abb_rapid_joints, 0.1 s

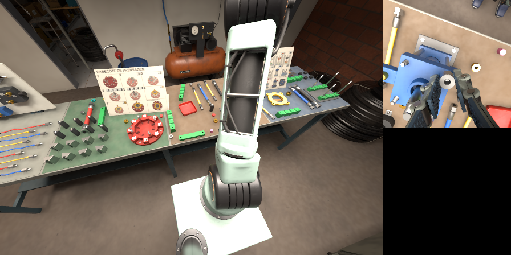R joints 12 32 -29 93 17 60 -80, 468 -281 210, 0 0 -100, -56 83 0, 24. Torso joints 436. Base. Camera -10 116 701, 56 -15 -82, -26 -97 0
MoveAbsJ [11.8,32.2,-28.9,92.9,17.3,59.6,-80.1], vmax, fine, tool0;
g_MoveTo 23.5;
Set_torso [435.8];
Set_base [0.0,0.0,0.0];

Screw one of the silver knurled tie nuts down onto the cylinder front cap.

MoveAbsJ [7.2,33.6,-35.4,92.8,21.4,60.5,-53.4], vmax, fine, tool0;
g_MoveTo 13.6;
Set_base [0.0,-0.1,0.0];
